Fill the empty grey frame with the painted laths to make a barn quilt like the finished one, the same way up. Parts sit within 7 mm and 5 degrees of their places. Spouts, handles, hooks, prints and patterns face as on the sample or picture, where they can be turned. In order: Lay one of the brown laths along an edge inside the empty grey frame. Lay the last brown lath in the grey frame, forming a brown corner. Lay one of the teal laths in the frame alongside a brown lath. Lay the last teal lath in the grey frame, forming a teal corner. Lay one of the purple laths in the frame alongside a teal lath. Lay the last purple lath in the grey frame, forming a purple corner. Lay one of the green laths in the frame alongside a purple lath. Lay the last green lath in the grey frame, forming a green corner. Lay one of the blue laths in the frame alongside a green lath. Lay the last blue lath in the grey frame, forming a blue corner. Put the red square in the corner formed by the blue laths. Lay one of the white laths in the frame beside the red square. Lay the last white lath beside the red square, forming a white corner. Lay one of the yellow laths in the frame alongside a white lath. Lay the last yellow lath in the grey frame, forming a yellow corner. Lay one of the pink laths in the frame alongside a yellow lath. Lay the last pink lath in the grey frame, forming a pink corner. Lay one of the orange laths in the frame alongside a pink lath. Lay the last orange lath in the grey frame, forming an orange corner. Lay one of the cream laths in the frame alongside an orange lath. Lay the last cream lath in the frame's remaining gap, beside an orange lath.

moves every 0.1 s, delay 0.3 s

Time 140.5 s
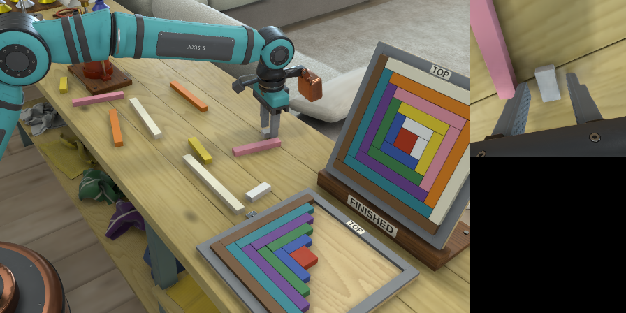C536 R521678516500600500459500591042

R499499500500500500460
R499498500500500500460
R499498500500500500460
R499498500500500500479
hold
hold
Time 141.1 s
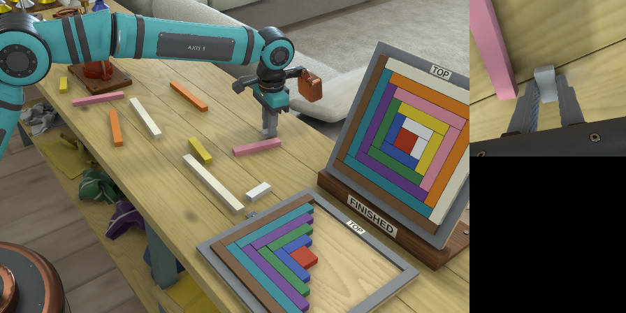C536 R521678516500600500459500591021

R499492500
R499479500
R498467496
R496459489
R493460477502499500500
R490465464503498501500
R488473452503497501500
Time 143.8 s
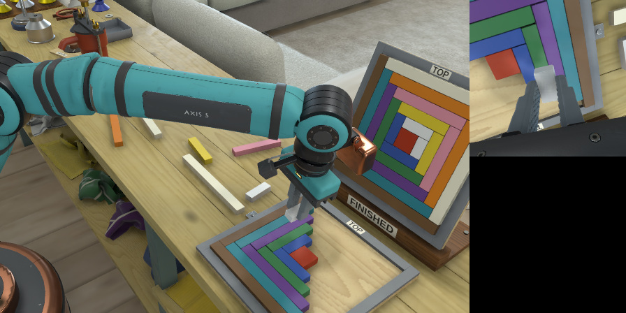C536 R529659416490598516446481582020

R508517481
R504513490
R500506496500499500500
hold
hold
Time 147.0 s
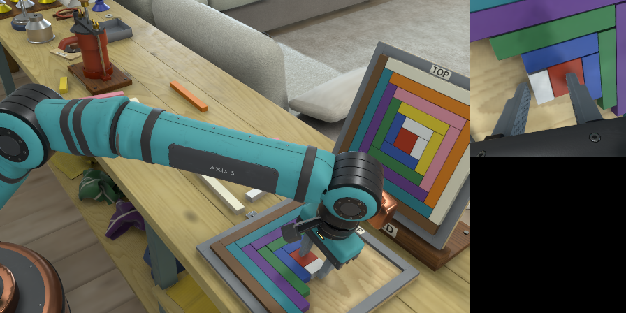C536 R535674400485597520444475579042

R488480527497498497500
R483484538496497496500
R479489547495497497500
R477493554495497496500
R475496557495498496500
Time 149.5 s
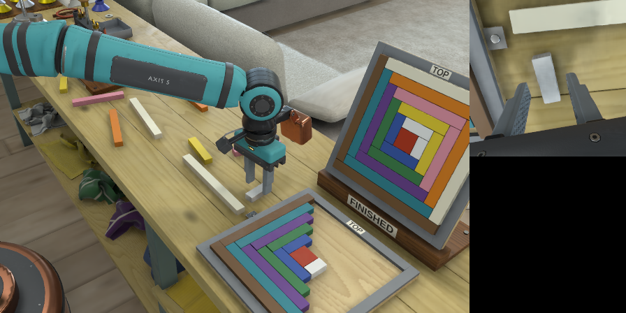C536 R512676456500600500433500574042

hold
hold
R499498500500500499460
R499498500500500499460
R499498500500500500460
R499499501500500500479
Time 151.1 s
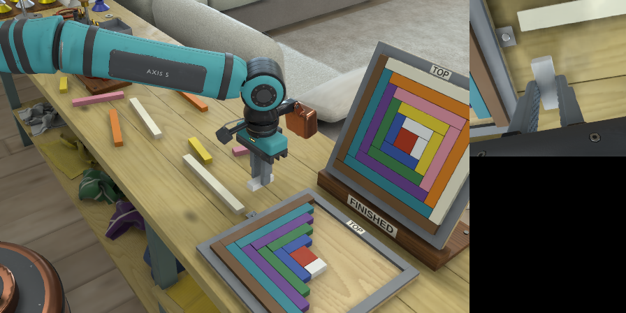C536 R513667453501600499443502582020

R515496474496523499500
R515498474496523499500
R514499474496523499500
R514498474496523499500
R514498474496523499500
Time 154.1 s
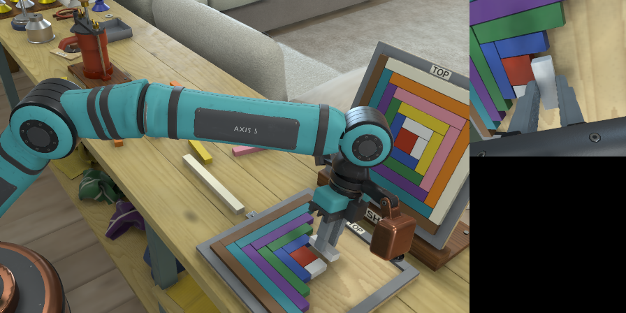C536 R541673408479597485579525556020

hold
hold
hold
R499499500500500500511
hold
hold
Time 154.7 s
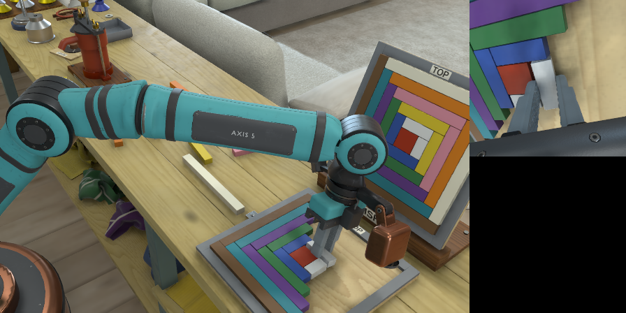C536 R540675408480597485579525556020

hold
R497498500
R494498498
R493498497
R495498497
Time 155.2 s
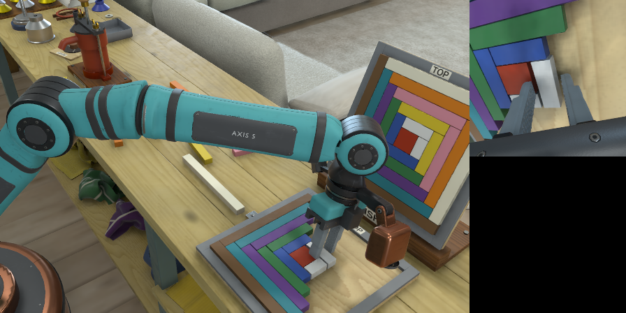C536 R540675408479597485579525556031

hold
hold
hold
R500496502
R502495503
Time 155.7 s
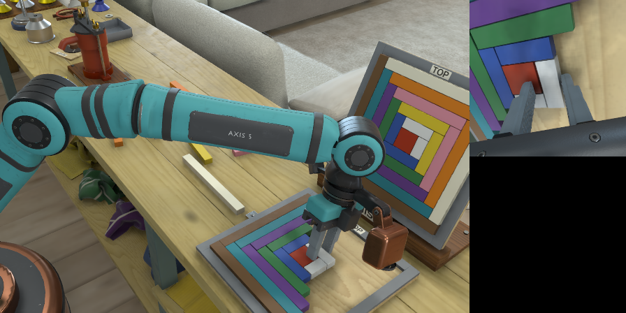C536 R538675407479597485579525557031

R502495503
hold
hold
hold
R499491500
R498484501
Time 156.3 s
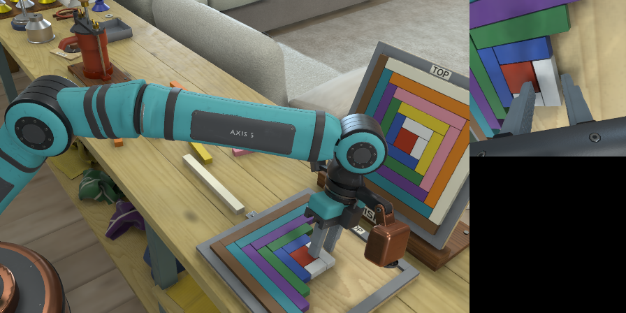C536 R539674407479597485579525556031

R493478506501500499500
R486477513502501499500
R476480524503502499500
R467483533504503498500
R459489541504503498500
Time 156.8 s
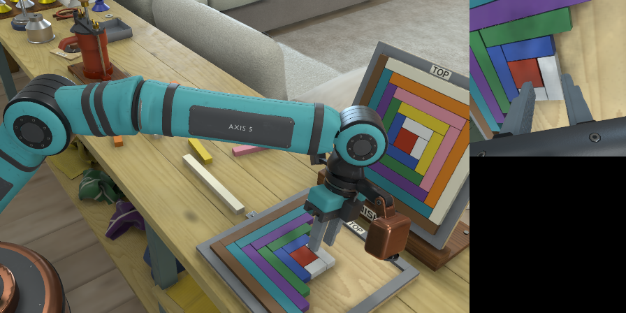C536 R537669409480597486579524557031

R454492545504503498500
R452495547504502498500
R451497548505502498500
R450498548505503498500
R450498548505503498500
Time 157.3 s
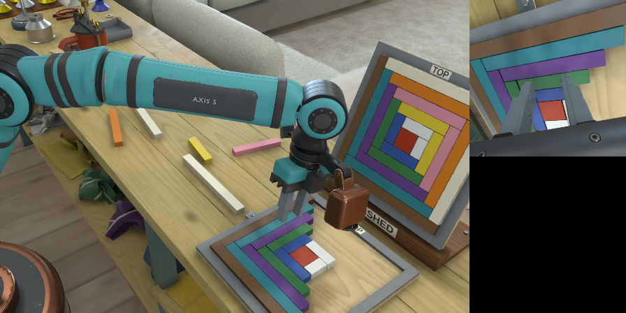C536 R523665424482598492581520554031

R451498549505503498500
R451498549505503497500
R451498549505503497500
R450498548504503498500
R451498548504503498500
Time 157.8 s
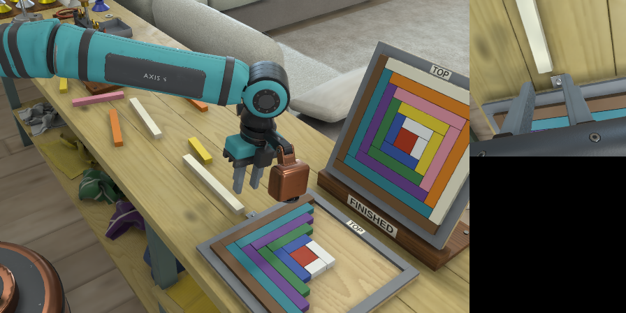C536 R500665447485599500584513552031

R451499548504503498500
R451499548505503498500
R451498549505502497500
R451498549505502497500
R451498549505502497500
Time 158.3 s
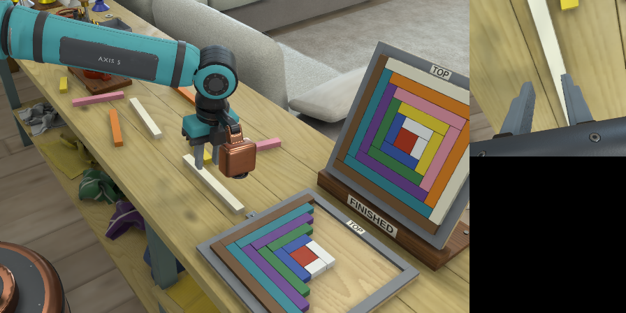C536 R479665468489599507587506549031

R451498548505503498500
R451498548504503498500
R451498548504503498500
R451498548504503497500
R451498548505503497500
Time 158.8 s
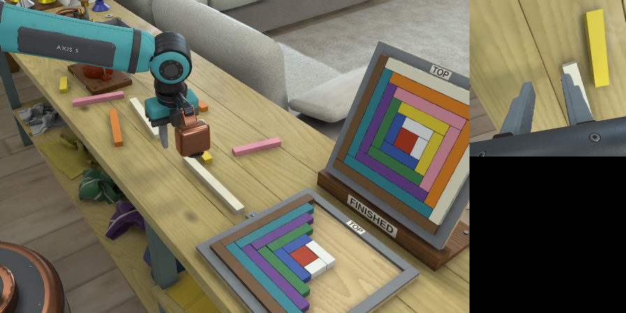C536 R460665487493599513589500546031

R451498548505502497500
R452499548505502498500
R452499548505502498500
R452498548504503498500
R452498548504503497500
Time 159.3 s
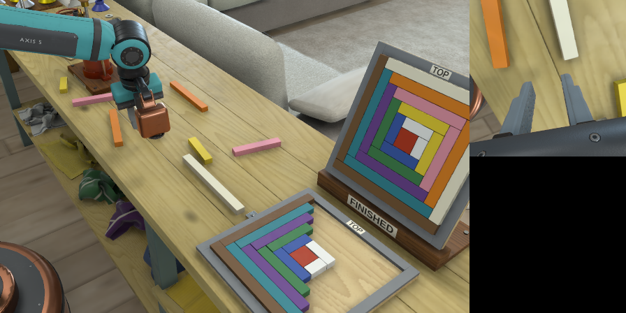C536 R437664509498598520591493542031

R451498548505503497500
R451498548505502497500
R452498548505502497500
R452498548504502497500
R452499548504503497500
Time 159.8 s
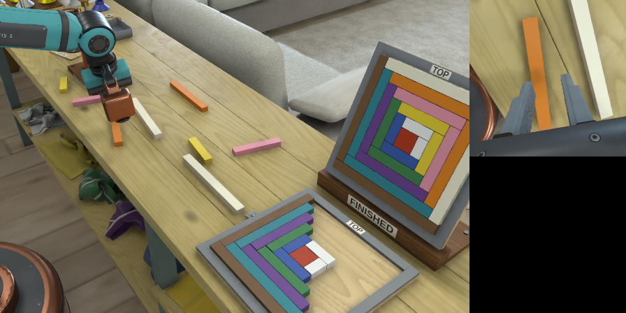C536 R418664528503597525592488538031

R452498548505503497500
R452498549505503497500
R452500548505502498500
R451502549504502498500
R452504548504502497500
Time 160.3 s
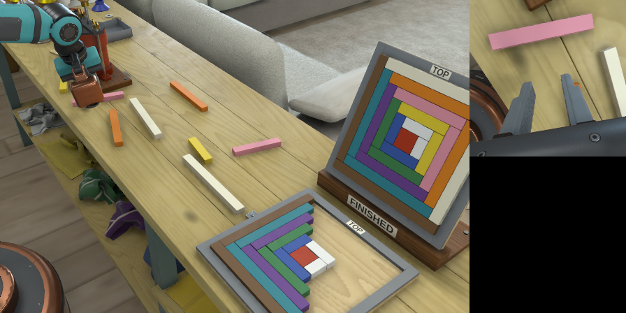C536 R395664551510595530593480532031

R454505546504502497500
R458507543505502497500
R464510537505502497500
R471511530504502497500
R480511520503502498500
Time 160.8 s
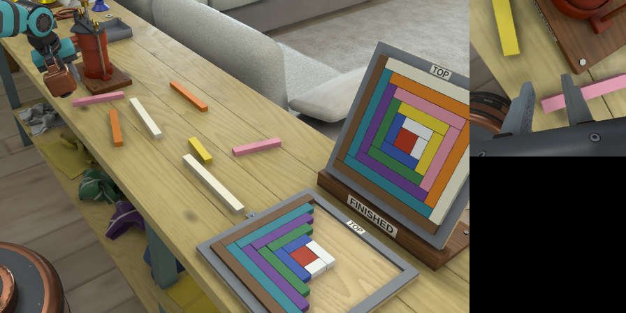C536 R375667571515592535593475528031

R488509512
R494506506502501499500
hold
R499500500501500500500
hold
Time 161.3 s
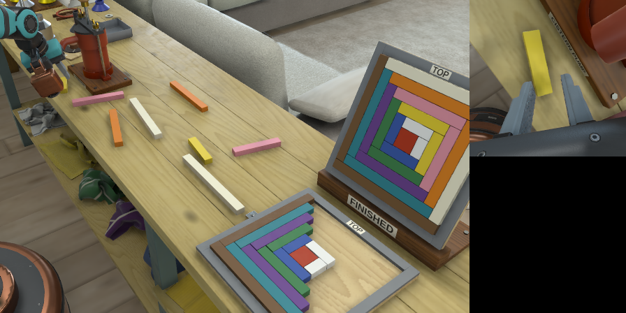C536 R366671580519590538593471524031

hold
R500507499
R500515498
R500518498
R500513498
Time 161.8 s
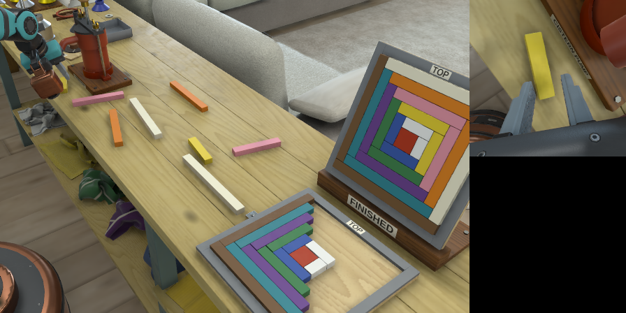C536 R366672580519590539593471524031

R500506499
hold
hold
R499499499
hold
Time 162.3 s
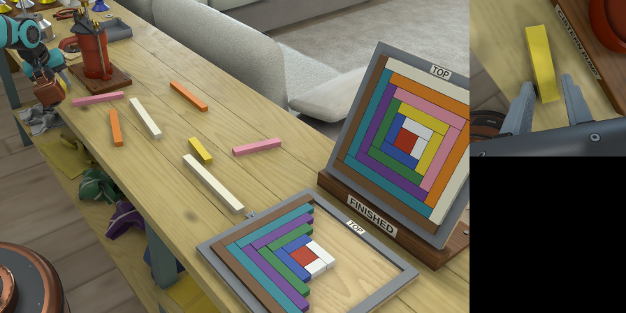C536 R367678580519590539593471524031

hold
hold
R500499498
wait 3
R500499499500500500469
hold
hold
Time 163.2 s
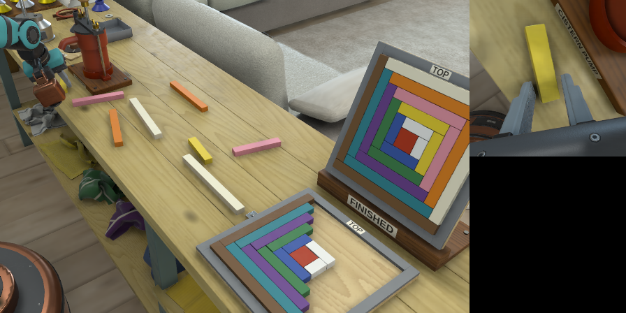C536 R367678580519590539593471524031

hold
hold
hold
R500488499
R501477498
R505467493500501500500
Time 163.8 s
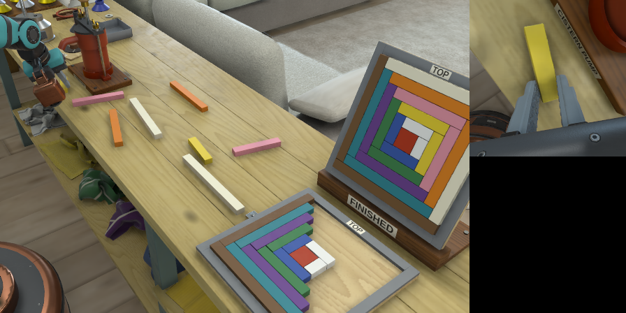C536 R367678580519590539593471524022

R511465485500503501500
R521468474500506502500
R531475464500508502500
R539483455499509502500
R543490450499509502500
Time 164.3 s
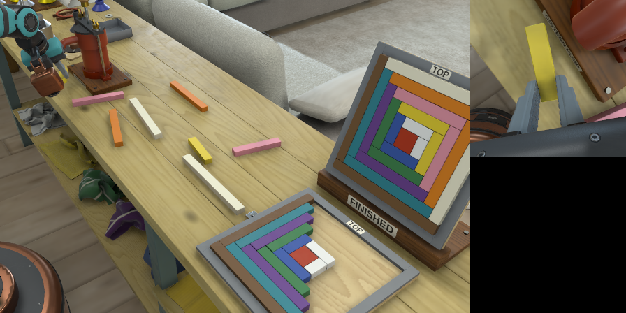C536 R370666576519591538594472521020

R546494447499509502500
R547498445499510502500
R547499445499510502500
R546500445499510502500
R547500446499509502500
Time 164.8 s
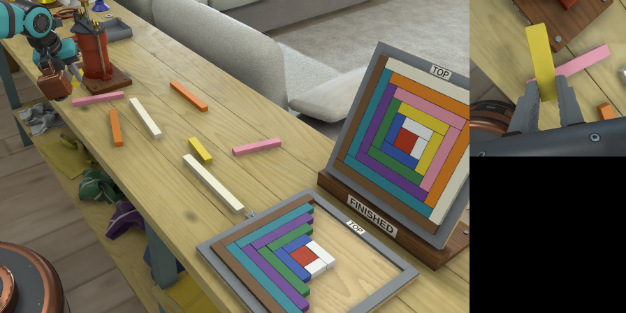C536 R389661555520591535597476509020

R547500446500509502500
R547499446500510502500
R547499446500510502500
R547499446499510502500
R547500446499509502500
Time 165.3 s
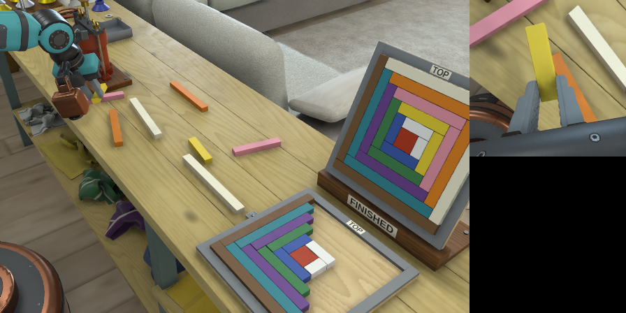C536 R407662534520592533598480497020

R547500446499509502500
R547500445500510502500
R547500446500510502500
R547500446500510502500
R547500446500509502500
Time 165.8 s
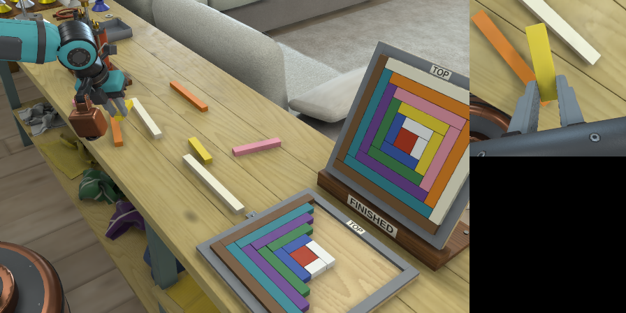C536 R427661511521593530597483483020

R547500446500509502500
R547500445500510502500
R547500446500510502500
R547500446500510502500
R547500446500509503500
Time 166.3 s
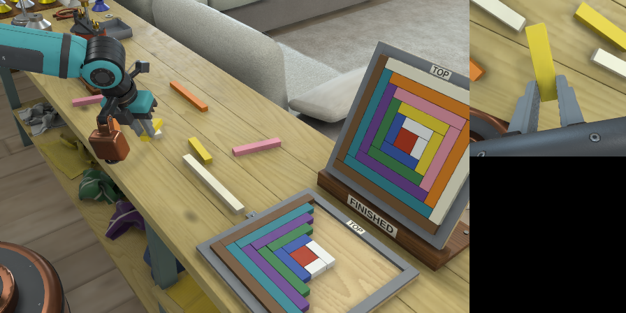C536 R450662486522593528594488468020

R547499446500509502500
R547500447501509502500
R546500447501510502500
R547500447501510502500
R547499447501510502500
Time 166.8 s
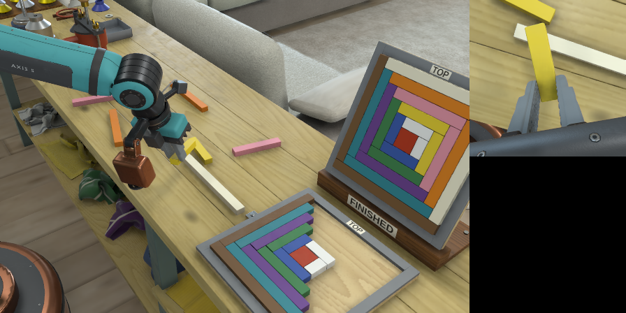C536 R470662463522594526589492456020

R546499447501509502500
R546499448501509502500
R546499448501509502500
R546499448501509501500
R545499448501509501500
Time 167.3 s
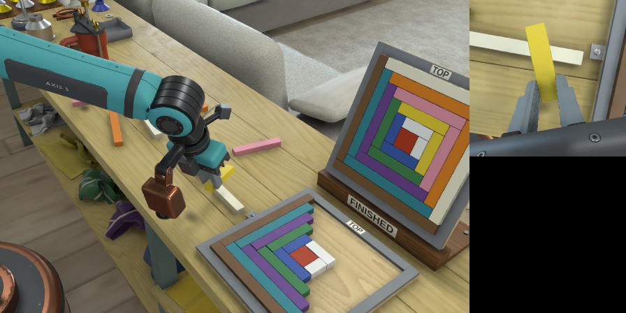C536 R489662442522594525583496444020

R545499447501509501500
R545500447501510502500
R546501448502510502500
R545503449502509501500
R543504451502509501500
